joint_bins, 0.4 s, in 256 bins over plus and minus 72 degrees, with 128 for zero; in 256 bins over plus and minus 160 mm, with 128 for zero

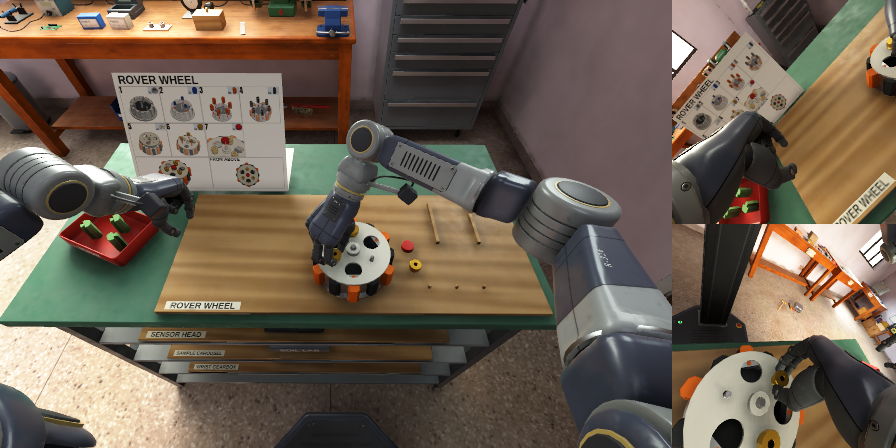R joints 13 75 -86 61 112 -88 -93, 450 3 97, 0 0 -100, -76 66 0, 18, tips 15 29 124, 23 62 125, 7 63 125, -9 40 59, -21 40 54. L joints 79 82 -90 109 72 -57 17, 474 297 173, 0 0 -100, -96 26 0, 17, tips 15 -25 124, 15 -69 126, 6 -43 74, -10 -40 66, -21 -39 59. Torso joints 603. Base. Head 0 52. Camera 109 2 637, 61 0 -79, 0 -100 0

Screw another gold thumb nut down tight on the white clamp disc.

156 126 116 171 100 180 217 8 128 128 128 128 128 128 128 128 128 127 129 127 128 129 126 128 128 128 128 128 128 128 45 128 128 128 128 128 128 128 128 128 128 128 128 128 128 128 129 128 128 128 128 128
